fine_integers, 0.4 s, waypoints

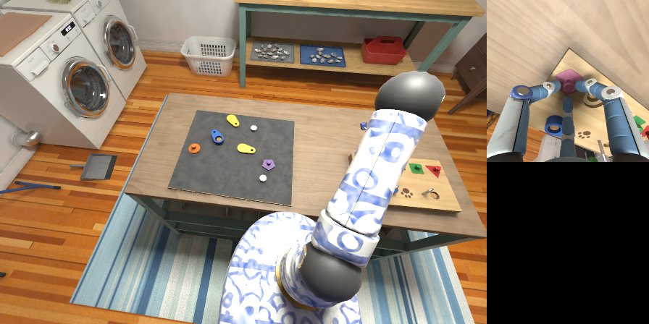R 504 -277 71, 1 0 -100, 12 -99 0, 27, tips 0 -22 146, 19 11 146, -19 11 146. Base. Camera 8 159 777, 52 6 -85, 12 -99 0
50382,-27721,7109,31341,1896,143,2720,0,-2162,14626,1861,1095,14614,-1868,1081,14629,0,0,0

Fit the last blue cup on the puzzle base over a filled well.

50406,-27714,8194,31343,1910,123,2722,0,-2153,14628,1893,1117,14619,-1804,1032,14638,0,-10,0
